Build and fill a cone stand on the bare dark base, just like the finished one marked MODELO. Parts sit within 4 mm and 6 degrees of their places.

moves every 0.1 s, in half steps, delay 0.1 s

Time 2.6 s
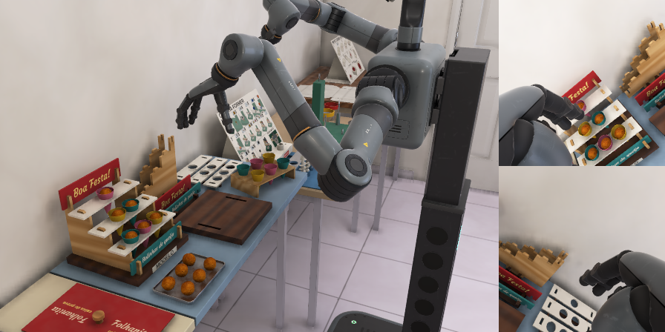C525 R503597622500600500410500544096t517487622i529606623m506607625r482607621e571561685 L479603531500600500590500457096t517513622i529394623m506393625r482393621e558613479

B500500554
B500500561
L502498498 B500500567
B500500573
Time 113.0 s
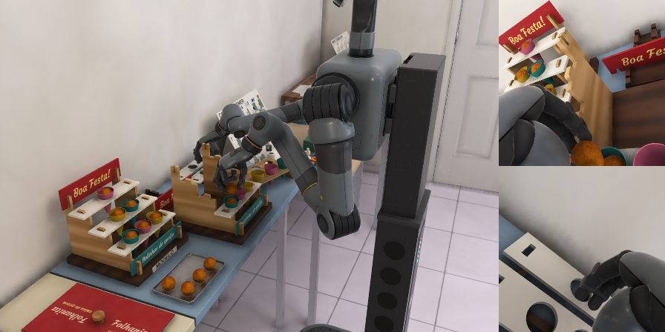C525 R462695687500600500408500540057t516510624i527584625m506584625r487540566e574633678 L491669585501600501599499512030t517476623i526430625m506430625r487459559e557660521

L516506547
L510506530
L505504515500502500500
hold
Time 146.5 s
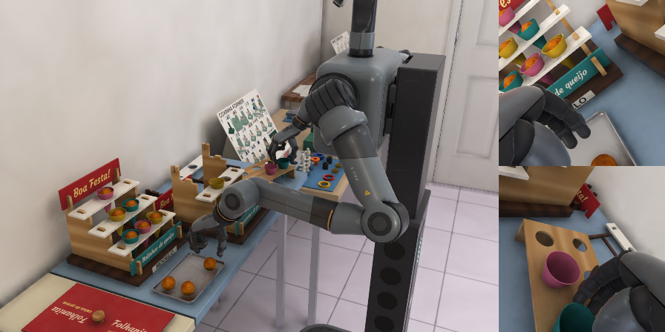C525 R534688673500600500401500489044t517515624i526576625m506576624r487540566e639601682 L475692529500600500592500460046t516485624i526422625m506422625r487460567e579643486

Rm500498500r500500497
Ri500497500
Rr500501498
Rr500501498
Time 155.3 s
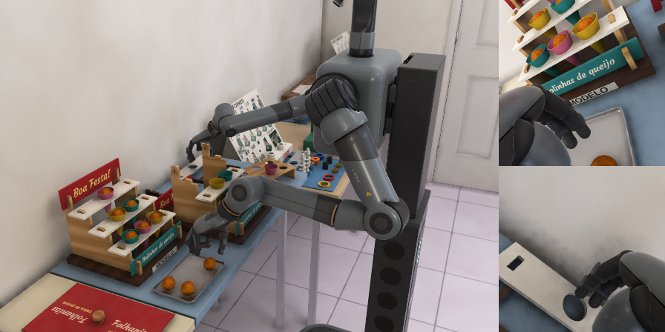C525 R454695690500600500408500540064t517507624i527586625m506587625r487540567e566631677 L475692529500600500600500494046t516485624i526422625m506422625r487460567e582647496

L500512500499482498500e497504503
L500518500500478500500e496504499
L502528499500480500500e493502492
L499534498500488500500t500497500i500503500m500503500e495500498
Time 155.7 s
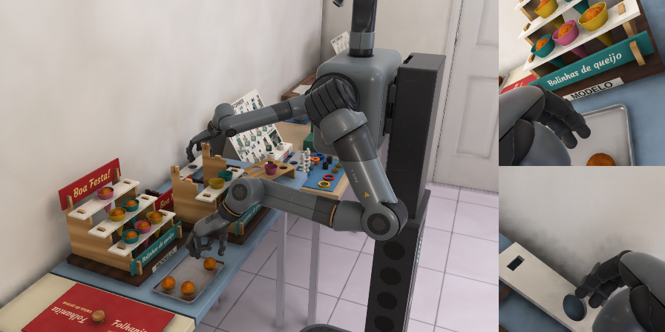C525 R454695690500600500408500540064t517507624i527586625m506587625r487540567e566631677 L475696529500600500600500508046t516485624i526422625m506422625r487460567e581647495

L499534498t501496500m500502500e499502504
L500528500t500498500m500502500e499502504
Lt500497500i500502500m500502500
L500502500t500499500i500501500m500501500
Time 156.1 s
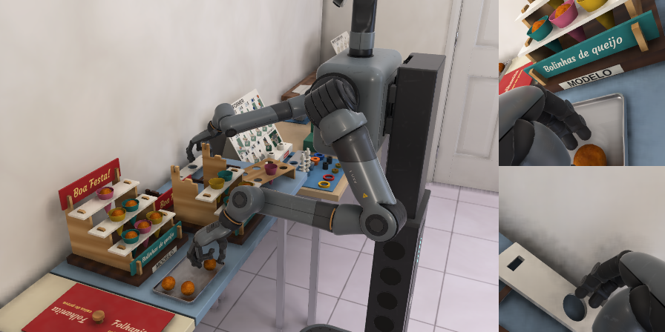C525 R454695690500600500408500540064t517507624i527586625m506587625r487540567e566630677 L475702529501600500599499511041t517482624i526425625m506425624r487460567e581648496

hold
Lt500495500i499506500m500505500
L500500500t500490500i499511500m500511500
Lt500497500i500502500m500501500
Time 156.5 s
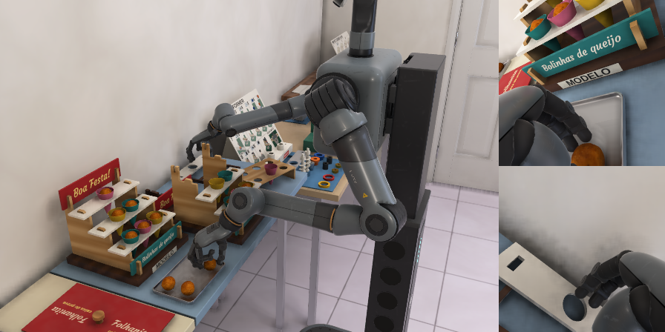C525 R454695690500600500408500540064t517507624i527586625m506587625r487540567e566630677 L475702529500600500599500511030t517477624i526431625m506431625r487460567e581648496

Lt501494499i500503499m500501499r500500498
Lr500500497
Lt501493499i500505499m500504500r500500497
Lm500504500r500500497
Li500505499r500500497
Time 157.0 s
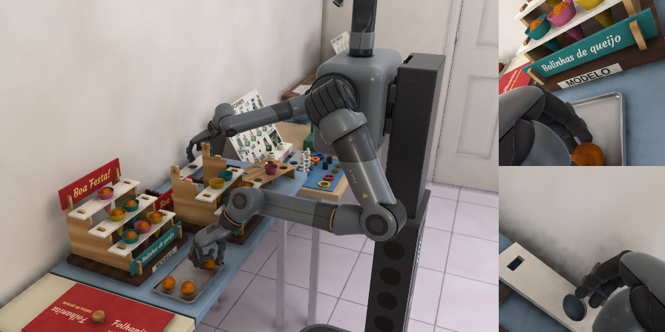C525 R454695690500600500408500540064t517507624i527586625m506587625r487540567e566630677 L475702529500600500599500511028t517476624i526431625m506431625r487460563e581648496

Lr500500497
L500494500
L500480500
L498464507t500493498m500502499r500499499
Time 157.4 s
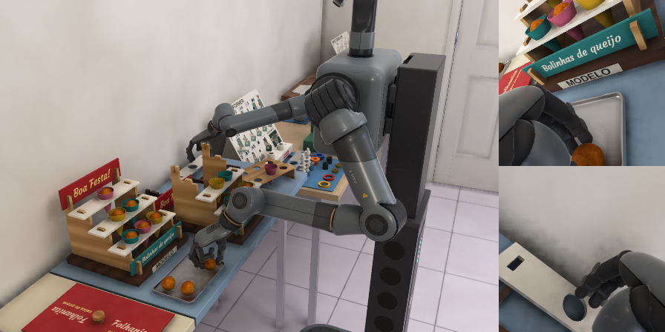C525 R454695690500600500408500540064t517507624i527586625m506587625r487540567e566630677 L475701529501600500599499511028t517476624i526431625m506432625r487460560e581648496

L497454522
L495444540498502501500
L494434555498506501500
L495428565500508500500
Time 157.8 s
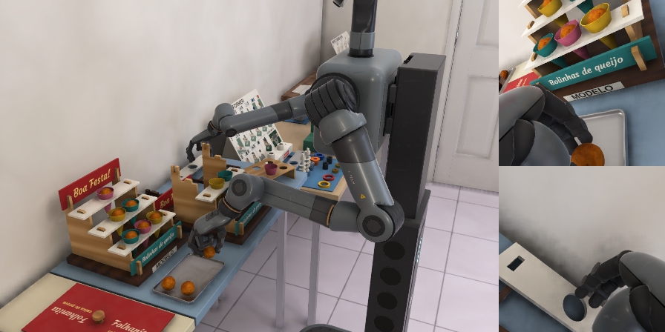C525 R454695690500600500408500540064t517507624i527586625m506587625r487540567e566630677 L474691535500600500599500510028t516476623i526431625m506431625r487459559e577650498

L496428569500508500500e449526518
L498432573500508500500e435526514
L498438575499508498500e425526515
L500442578499508498500e424524530
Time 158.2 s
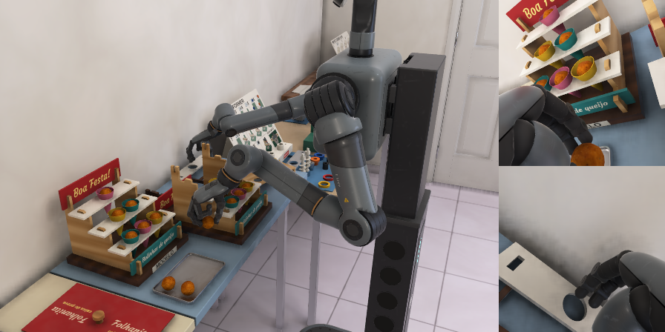C525 R454695690500600500408500540064t517507624i527586625m506587625r487540567e566631677 L473676550500600500600500504028t516476623i526431625m506431625r487459559e564656502

L501446584500506500500e426522542
L503452588500506500500e419518543
L505458589500508500500e418514545
L508466590502508499500e418506543
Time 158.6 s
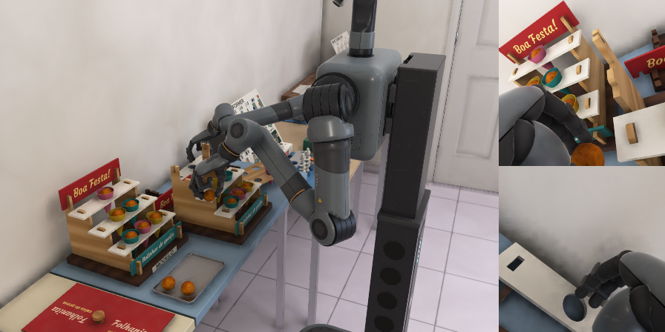C525 R454695690500600500408500540064t517507624i527586625m506587625r487540567e566630677 L473664569500600499600500499028t516476623i526431625m506431625r487459559e547660511

L509474588502508499500t502493499m500503499r500499499e426500542
L510482577500506500500e446498546
L510490564e469500546
L509498550
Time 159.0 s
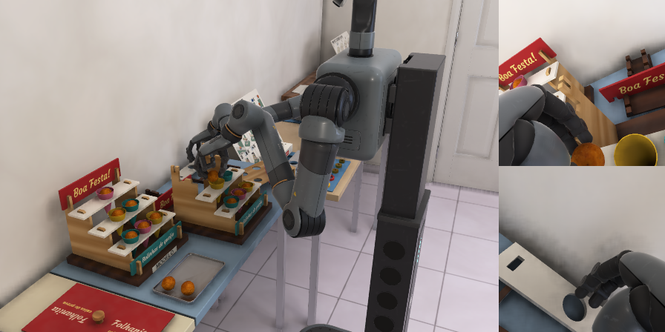C525 R454695690500600500408500540064t517507624i527586625m506587625r487540567e566630677 L475660587500600500600500495028t517476623i526431625m506431624r487458559e535660521

L508500535
L505502520
L501500508
hold
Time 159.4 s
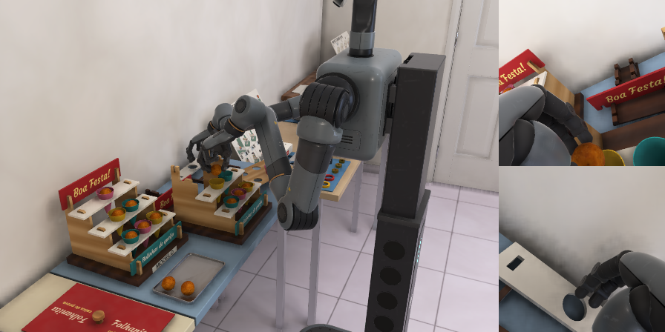C525 R454695690500600500408500540064t517507624i527586625m506587625r487540567e566630677 L476660594500600500600500495028t517476623i526431625m506431624r487458559e534660525

hold
hold
L502512499501502502500
L503524497501502504500
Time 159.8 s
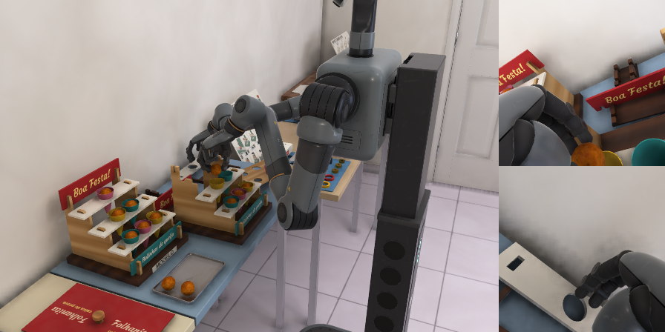C525 R454695690500600500408500540064t517507624i527586625m506587625r487540567e566630677 L476660594500600500600500494028t517476623i526431625m506431624r487458559e534660524

L503530497e502500468
L503532497501500502500e498498469
L502526499
L500518500t500495499i500503499m500502499
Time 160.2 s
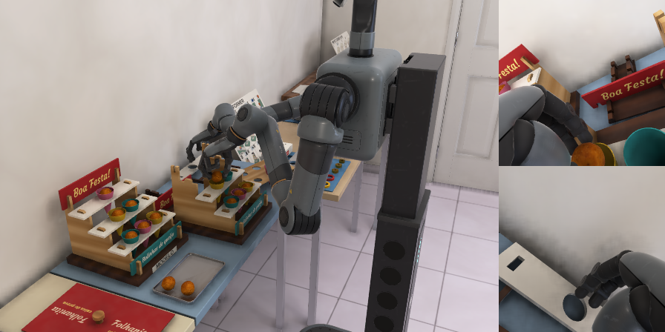C525 R454695690500600500408500540064t517507624i527586625m506587625r487540567e566630677 L477667593498600500600502494028t517476623i526431625m506431624r487458559e535660518

L500508500t500498500i500501500m500501500
Lt500501500i500499500m500499500
Lt500501500i500499500m500498500
L500500500t500501500i500498500
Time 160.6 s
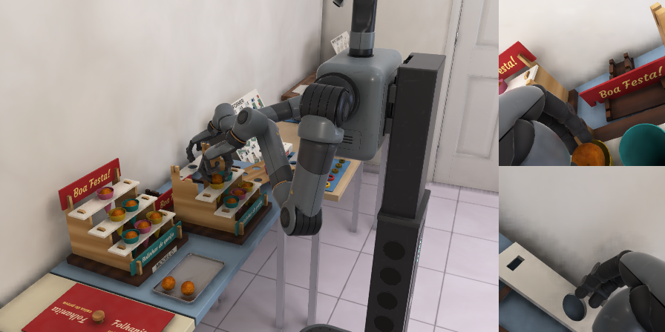C525 R454695690500600500408500540064t517507624i527586625m506587625r487540567e566630677 L477668593498600501600502494031t517477624i526430625m506430624r487458559e536660518

Lr500500501
Lm500499500r500501504
hold
hold
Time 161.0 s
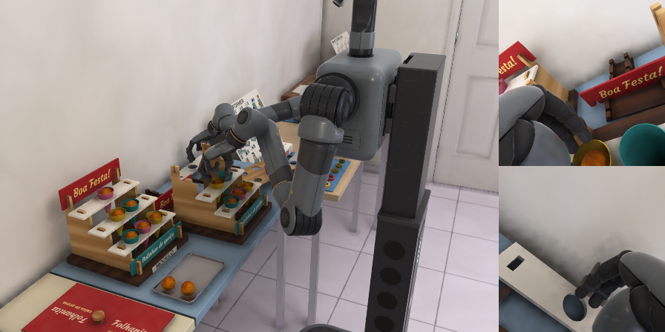C525 R454695690500600500408500540064t517507624i527586625m506587625r487540567e566630677 L477668593498600501600502494032t517477624i526428625m506429624r487459562e536660518

L500484500
L498468494t500503500i500498500m500498500
L493464475500498500500t500507500i501493500m500493500r500500501
L487472450500496500500i501494500r500501503
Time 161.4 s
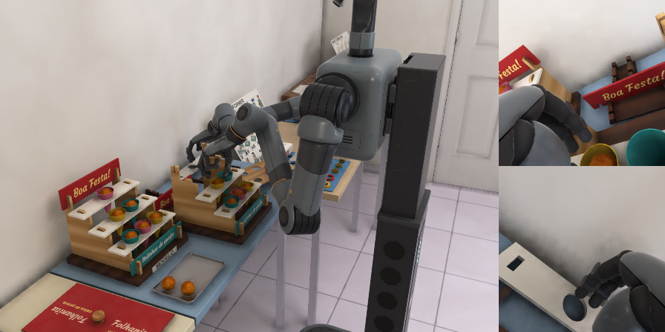C525 R454695690500600500408500540064t517507624i527586625m506587625r487540567e566630677 L476663591498600501600502494038t517480624i526425625m506426624r487459563e535660519

L478486423500492500500r500501503
L471498404500488500500r500500503
L469510397499486498500e528492435
L469518398499486498500r500500501e532488434
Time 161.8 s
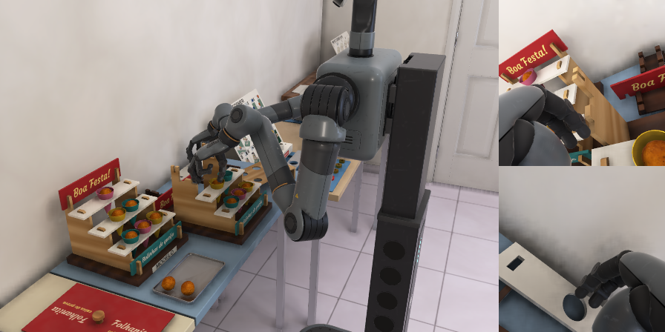C525 R454695690500600500408500540064t517507624i527586625m506587625r487540567e566630677 L471662572499600501600501502046t517484624i526422625m506422624r487459566e539659508

L468524401500486500500
L468528401500486500500
L470532400499486498500
L471536402500486500500
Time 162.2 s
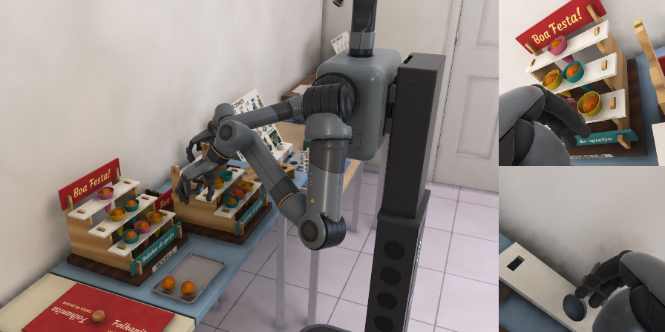C525 R454695690500600500408500540064t517507624i527586625m506587625r487540567e566630677 L464668550500600501599500512046t517484624i526422625m506422624r487460567e548656496

L469540405500486500500
L469542405498486501500
L468544407498486501500e524484471
L469548409500486500500e519486475
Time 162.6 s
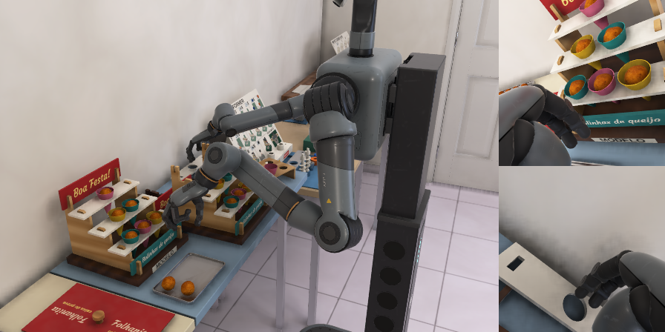C525 R454695690500600500408500540064t517507624i527586625m506587625r487540567e566630677 L458677530500600500598500522046t517484624i526422625m506422624r487460567e556652490

L470552413500488500500e516488480
L472552419500492500500
L477546432498496501500
L481540445
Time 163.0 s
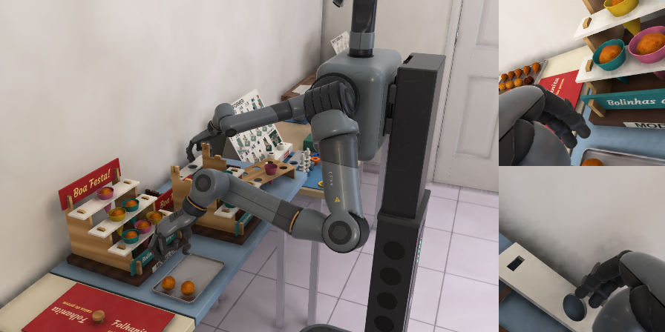C525 R454695690500600500408500540064t517507624i527586625m506587625r487540567e566631677 L452688512500600500596499528046t517484624i526422625m506422624r487460567e558650486

L487530462
L492520477
L496510489
hold
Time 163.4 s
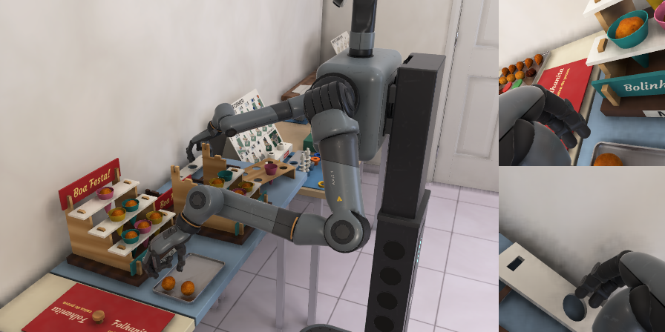C525 R454695690500600500408500540064t517507624i527586625m506587625r487540567e566631677 L450692506500600500596500528046t517484624i526422625m506422624r487460567e558649485

hold
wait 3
L501500502
hold
hold
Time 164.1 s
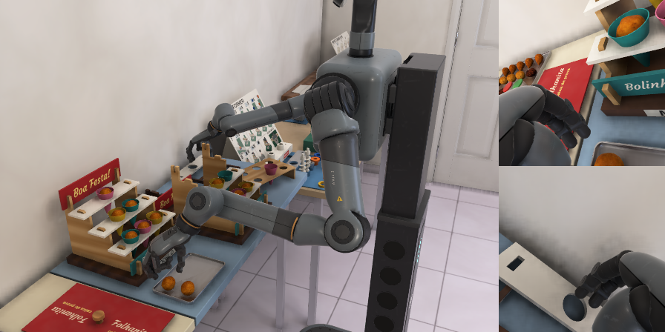C525 R454695690500600500408500540064t517507624i527586625m506587625r487540567e566631677 L450693507500600500596500528046t517484624i526422625m506422624r487460567e558649485

hold
L499512504
L499524509502498499500
L499534509
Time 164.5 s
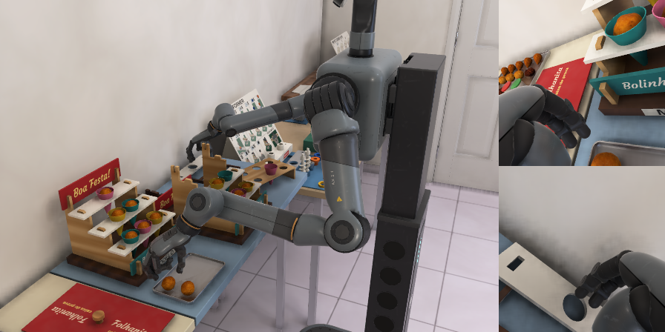C525 R454695690500600500408500540064t517507624i527586625m506587625r487540567e566631677 L450695508500600500596500529046t517484624i526422625m506422624r487460567e558650486

L499538504t500497500i500503500m500503500
L500532500i500502500m500501500
L502522499t500493499i500504499m500503499r500500497
L502512499t500499500i500502500m500501500r500501500
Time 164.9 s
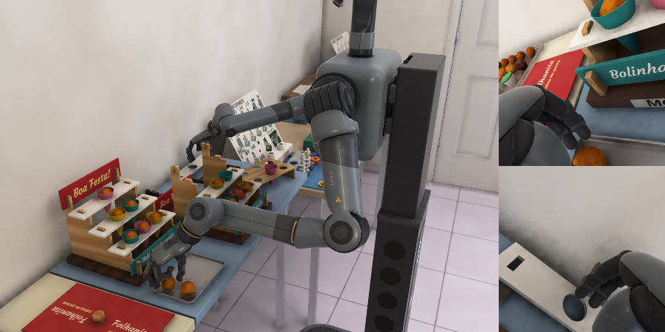C525 R454695690500600500408500540064t517507624i527586625m506587625r487540567e566631677 L450702508500600501596499529040t517481623i526424625m506424624r487460566e558651488

Lr500500501
hold
Lt500498500i500503500m500502500
Lt500492500i499509500m500508500
Lt500489500i499506500m500512500
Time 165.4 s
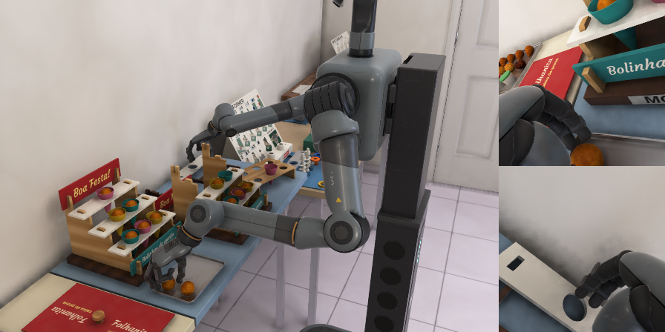C525 R454695690500600500408500540064t517507624i527586625m506587625r487540567e566631677 L450702508500600501596500529037t517480624i526427625m506426624r487460567e559651488

Lt500496500i499506500m500507500
L500500500i500503499m500500499
Lt501493498i500504499m500502498r500500498
Lr500500497
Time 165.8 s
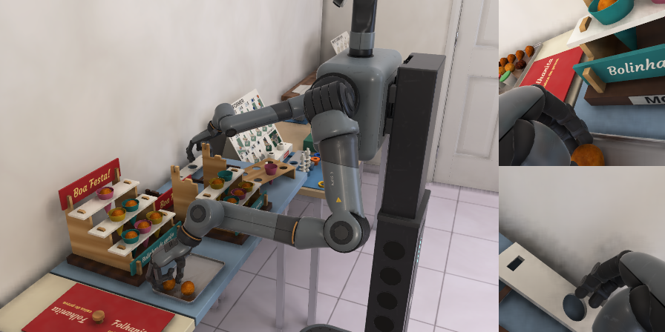C525 R454695690500600500408500540064t517507624i527586625m506587625r487540567e566631677 L450702508500600501596500529030t517478624i525433625m506430625r487460567e559651488

Lm500503499r500500497
Lt500495499r500500497
Lr500500497
Lr500499498
